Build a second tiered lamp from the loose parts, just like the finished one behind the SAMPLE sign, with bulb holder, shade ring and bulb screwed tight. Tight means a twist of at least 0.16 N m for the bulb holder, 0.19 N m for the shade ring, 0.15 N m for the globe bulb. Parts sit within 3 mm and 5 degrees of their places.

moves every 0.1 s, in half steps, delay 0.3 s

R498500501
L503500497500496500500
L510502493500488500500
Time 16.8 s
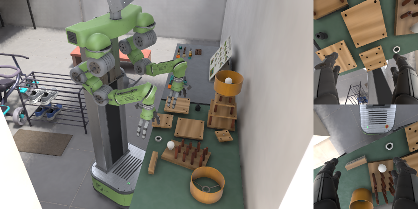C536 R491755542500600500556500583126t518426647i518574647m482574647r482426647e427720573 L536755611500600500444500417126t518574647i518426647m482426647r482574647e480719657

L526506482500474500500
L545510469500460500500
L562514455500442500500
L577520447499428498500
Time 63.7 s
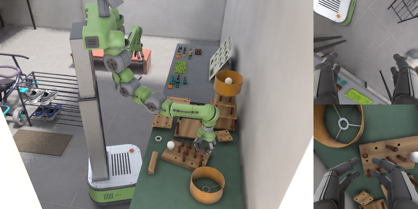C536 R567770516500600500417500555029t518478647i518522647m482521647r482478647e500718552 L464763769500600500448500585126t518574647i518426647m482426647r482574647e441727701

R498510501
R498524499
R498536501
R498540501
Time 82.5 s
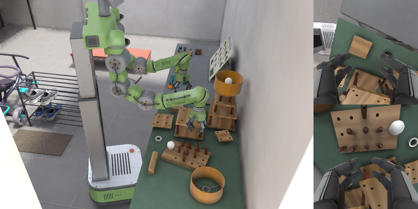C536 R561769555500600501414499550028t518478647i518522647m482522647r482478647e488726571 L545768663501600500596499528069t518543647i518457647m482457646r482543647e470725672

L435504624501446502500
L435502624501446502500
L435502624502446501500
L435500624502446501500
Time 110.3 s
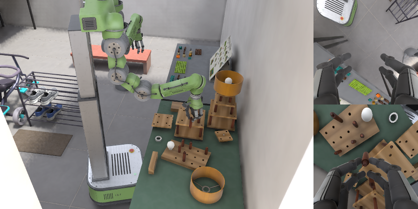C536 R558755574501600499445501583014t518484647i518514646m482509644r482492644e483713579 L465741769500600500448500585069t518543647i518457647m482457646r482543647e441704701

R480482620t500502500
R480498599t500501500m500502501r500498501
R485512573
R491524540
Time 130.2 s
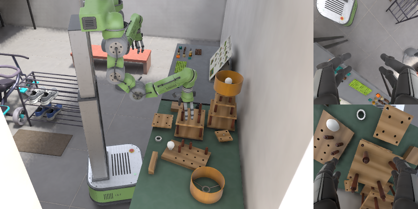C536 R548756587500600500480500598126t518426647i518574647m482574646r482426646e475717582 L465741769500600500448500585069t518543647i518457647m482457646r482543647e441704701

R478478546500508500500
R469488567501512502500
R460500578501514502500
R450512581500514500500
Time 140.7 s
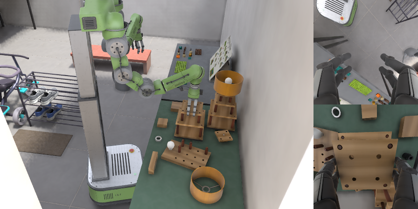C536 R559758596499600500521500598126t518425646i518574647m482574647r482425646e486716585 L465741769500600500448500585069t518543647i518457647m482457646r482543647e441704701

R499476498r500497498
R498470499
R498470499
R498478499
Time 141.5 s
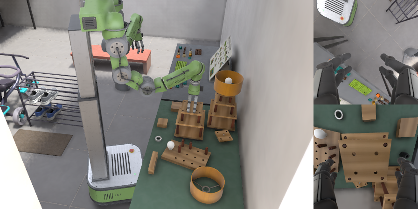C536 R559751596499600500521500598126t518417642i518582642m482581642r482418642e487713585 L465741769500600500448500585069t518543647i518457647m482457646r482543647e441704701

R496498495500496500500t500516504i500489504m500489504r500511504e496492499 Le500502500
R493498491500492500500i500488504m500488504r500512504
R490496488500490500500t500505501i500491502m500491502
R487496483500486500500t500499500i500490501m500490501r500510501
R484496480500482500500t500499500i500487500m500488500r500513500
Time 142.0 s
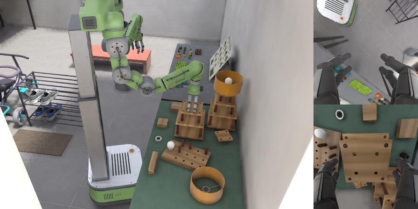C536 R559751596499600500518500598125t518432646i518572646m482572646r482427645e487712585 L465741769500600500448500585069t518543647i518457647m482457646r482543647e441704701

R481494476502476499500t500503500i500488500m500488500r500512500
R480494474500474500500t500508500i500489500m500489500r500512500
R479496469500470500500t500511500i500488500m500488500r500513500
R477498463500466500500t500510500i500488500m500488500r500513500
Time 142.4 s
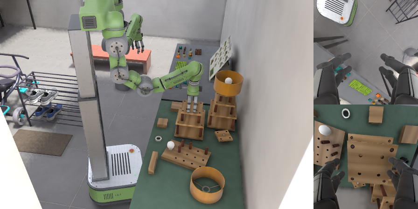C536 R556750592499600500505500600110t518433647i518558647m482558647r482441646e484712584 L465741769500600500448500585069t518543647i518457647m482457646r482543647e441704701

R478498458500464500500t500509500i500488500m500489500r500512500
R479498456500462500500t500509500i500488500m500488500r500512500
R479500456500460500500t500509500i500488500m500488500r500512500
R481502455500460500500t500510500i500488500m500488500r500512500
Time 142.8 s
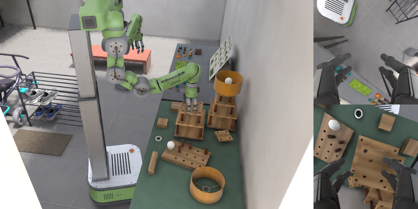C536 R552750585499600500482500598083t518446647i518544647m482544647r482456646e479711581 L465741769500600500448500585069t518543647i518457647m482457646r482543647e441704701

R483504455500462500500t500510500i500488500m500488500r500512500
R483506455500462500500t500510500i500489500m500488500r500511500
R483510455500460500500t500512500i500495500m500494500r500505500
R486514456500460500500t500512500i500496500m500495500r500504500
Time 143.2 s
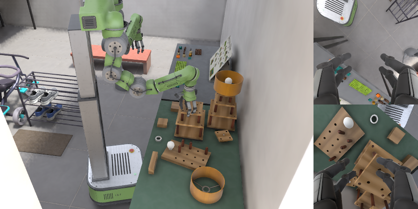C536 R548750575499600500452499588053t518460647i518528647m482529647r482472647e475710579 L465741769500600500448500585069t518543647i518457647m482457646r482543647e442704701

R486518458500462500500t500512500
R487522460498462499500t500503500i500493499m500493499r500506499
R488528464498462499500t500509497i500482494m500483494r500517494
R491532469500462500500t500504500i500501500m500501500r500500501
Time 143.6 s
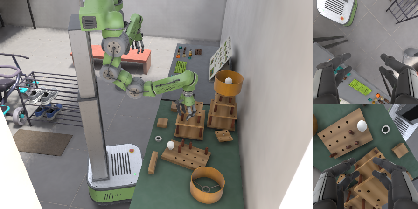C536 R545753567499600501432499573035t518473647i518523647m482523647r482477646e472710577 L465741769500600500448500585069t518543647i518457647m482457646r482543647e442704701

R493538475500462500500t500508498i500495498m500495498r500505498
R495542481500462500500t500499502i500509503m500509503r500491503
R496544487499462498500t500498501
R495544489499462498500
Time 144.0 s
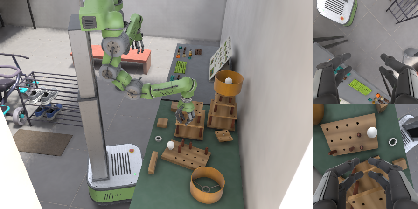C536 R544760561499600500414499551021t518480646i518516645m482516645r482484645e470712576 L465741769500600500448500585069t518543647i518457647m482457646r482543647e442704701

R496544493499462498500
R496540495499464498500
R497538497500468500500
R497534497500472500500
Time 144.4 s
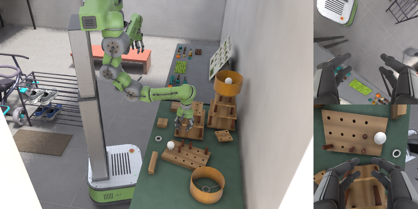C536 R543769558500600500403500526028t518478647i518521647m482521647r482478647e469714575 L465741769500600500448500585069t518543647i518457647m482457646r482543647e442704701

R499528496499476498500
R498524499499480498500
R498518499499484498500
R498514499502486499500
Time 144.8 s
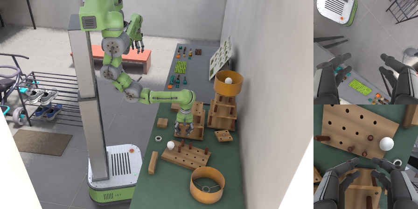C536 R543777558499600500400499504028t518478647i518522647m482521647r482478647e468716576 L465741769500600500448500585069t518543647i518457647m482457646r482543647e442704701

R498510499502492499500
R499506498500494500500
hold
hold
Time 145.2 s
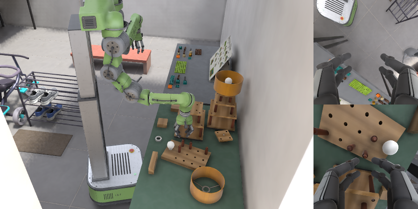C536 R543780558500600500400500495028t518478647i518522647m482521647r482478647e468717575 L465741769500600500448500585069t518543647i518457647m482457646r482543647e442704701

hold
R498510499
R498522499
R499536498
R499542498
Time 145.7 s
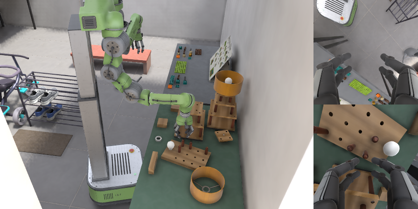C536 R543781558500600500400500493028t518478647i518522647m482521647r482478647e468717575 L465741769500600500448500585069t518543647i518457647m482457646r482543647e442704701

R498536499
R498524499
hold
hold
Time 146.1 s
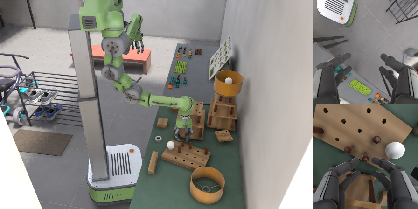C536 R543789558499600500400499493028t518478647i518522647m482521647r482478647e469718575 L465741769500600500448500585069t518543647i518457647m482457646r482543647e442704701

R498500499
hold
Rt500503500i500497500m500497500r500503500
Rt500505500i500495500m500494500r500505500
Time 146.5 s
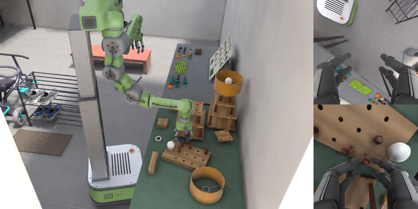C536 R543790558500600500400500493028t518478647i518522647m482521647r482478647e469719575 L465741769500600500448500585069t518543647i518457647m482457646r482543647e442704701

R499502498t500505500i500495500r500505500
Rt500502499i500497499m500497499r500503499
Rt500505498i500492497m500492497r500508497
Rt500501499i500498499m500498499r500502499
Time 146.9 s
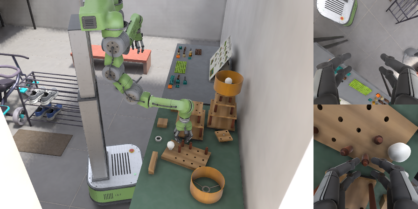C536 R543791558500600500400500493021t518481647i518519647m482518647r482481647e469719575 L465741769500600500448500585069t518543647i518457647m482457646r482543647e442704701

Rt500504499i500494498m500494498r500506498
Rt500505499i500493499m500495499r500505499
hold
Ri500494498m500497499
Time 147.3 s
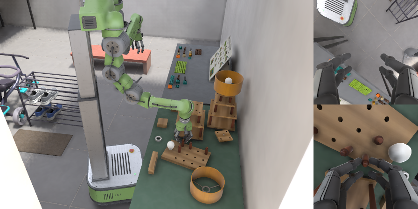C536 R543791558500600500400500493016t518484646i518515646m482513645r482486645e469719575 L465741769500600500448500585069t518543647i518457647m482457646r482543647e442704701

R498498501t500506498i500493497m500498499
R498490501t500505499i500494498m500499500
R498480501t500504499i500496499m500501501r500499501
R498470499t500503499m500503501r500498501
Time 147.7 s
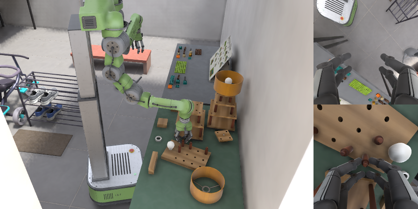C536 R543791558500600500400500493014t518484646i518514646m482508644r482491644e469719575 L465741769500600500448500585069t518543647i518457647m482457646r482543647e442704701

R499466498t500502499i500497499m500503501r500497501
R499464498i500498499m500503501r500497501
R500466500t500501499m500503501r500497501
R498466501t500501500i500498499r500497501
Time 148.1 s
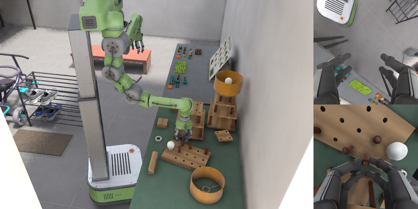C536 R543786558500600500400500493014t518485646i518515646m482509644r482490645e468718575 L465741769500600500448500585069t518543647i518457647m482457646r482543647e442704701

R498464501r500499501
R499456504t500504499i500495498m500498499r500502499
R500444508
R501422518i500496499m500498500r500502499
